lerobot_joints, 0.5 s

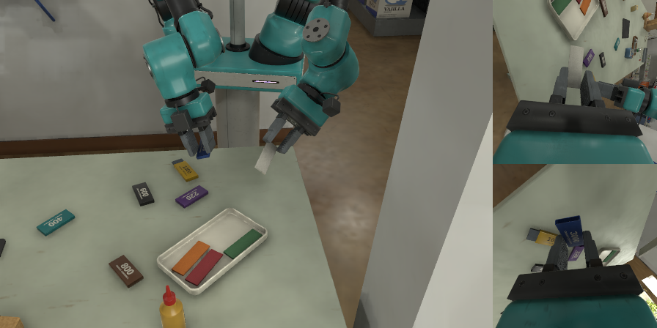R joints -23 57 76 -6 41 29, 734 53 910, 13 32 -94, 3 94 33, 28. L joints 3 42 84 49 24 138, 765 213 955, 60 -52 -61, -7 -79 60, 24. Camera 1473 265 1421, -80 -13 -59, -15 99 -1
{"right_j1.pos": -23.0, "right_j2.pos": 57.1, "right_j3.pos": 75.8, "right_j4.pos": -6.1, "right_j5.pos": 40.7, "right_j6.pos": 29.2, "right_grip.pos": 30, "left_j1.pos": 2.5, "left_j2.pos": 42.0, "left_j3.pos": 84.1, "left_j4.pos": 49.3, "left_j5.pos": 23.7, "left_j6.pos": 138.4, "left_grip.pos": 25}

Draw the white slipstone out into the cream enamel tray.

{"right_j1.pos": -27.6, "right_j2.pos": 58.5, "right_j3.pos": 84.7, "right_j4.pos": -39.8, "right_j5.pos": 31.6, "right_j6.pos": 39.8, "right_grip.pos": 0, "left_j1.pos": -1.0, "left_j2.pos": 51.5, "left_j3.pos": 70.8, "left_j4.pos": 23.4, "left_j5.pos": 23.8, "left_j6.pos": 134.9, "left_grip.pos": 0}
